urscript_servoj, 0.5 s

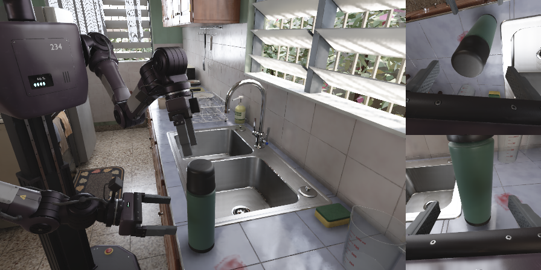R joints 63 40 -114 87 29 -4 72, 595 -32 125, 68 68 -26, 71 -71 0, 107. L joints 41 -11 -17 86 7 -109 -137, 624 35 305, 31 -10 -95, -44 87 -23, 104. Torso joints 891. Camera 929 -416 569, -47 79 -40, 86 51 0
servoj([1.1039, 0.6958, -1.9965, 1.5202, 0.4992, -0.0778, 1.2567]) # right
rq_move(8) # right
servoj([0.7188, -0.1933, -0.2976, 1.4964, 0.1137, -1.9001, -2.3902]) # left
rq_move(15) # left
set_torso([0.891])

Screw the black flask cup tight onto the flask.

servoj([1.1054, 0.7451, -2.0036, 1.5733, 0.5086, -0.0716, 1.2352]) # right
servoj([0.6665, -0.1783, -0.3053, 1.5939, 0.1072, -1.8887, -2.3837]) # left
